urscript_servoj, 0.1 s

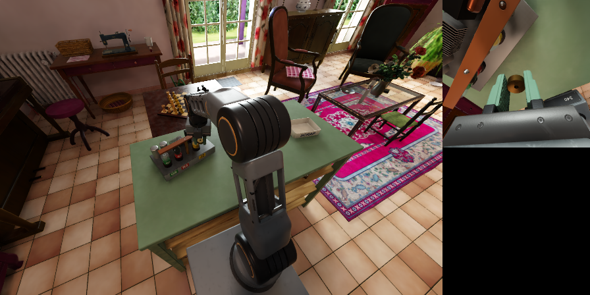R joints -3 18 100 0 60 -154, 516 20 166, 6 0 -100, -40 -92 -2, 26. Torso joints 424. Base. Camera 14 135 652, 63 -27 -72, -39 -92 0
servoj([-0.0449, 0.3057, 1.7381, -0.0023, 1.0389, -2.6835])
rq_move(184)
set_torso([0.424])
set_base([0.000, 0.000, 0.0000])

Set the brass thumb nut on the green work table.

servoj([-0.0006, 0.2800, 1.8531, -0.0040, 0.9564, -2.5815])
rq_move(211)
set_base([0.000, 0.000, -0.0002])
